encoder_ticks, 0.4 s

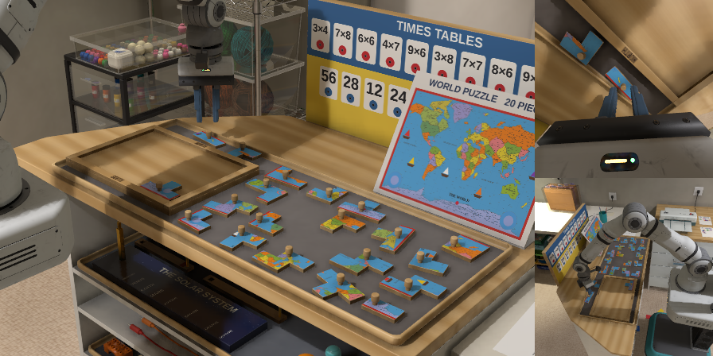R joints -13 47 92 0 42 -37, 631 134 67, -1 0 -100, -76 65 1, 22. Torso joints 506. Base. Camera -355 -1034 667, 63 64 -44, 71 -71 0
1899,2578,3098,2051,2522,1631,22,506,0,0,2048

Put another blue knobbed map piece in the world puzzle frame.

1898,2582,3093,2050,2519,1640,22,506,0,0,2048
